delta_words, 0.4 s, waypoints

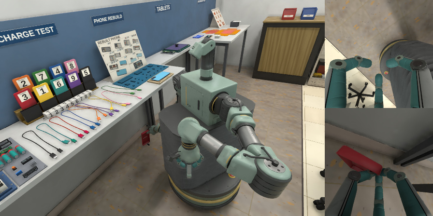R -226 1155 1373, -52 63 58, 75 0 66, 0, tips 0 -10 146, 5 3 146, -5 3 146. L 65 662 511, 0 100 0, -81 0 59, 36, tips 0 26 133, 23 -13 133, -22 -13 133. Base. Camera 1310, -4 54 84, 100 8 0

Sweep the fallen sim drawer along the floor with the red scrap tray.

R right 17 near 17 open 17t500517491i480488485m521488484 L right 0 tipaway 0 open 1t500501500i500499500m500500500 B500500500
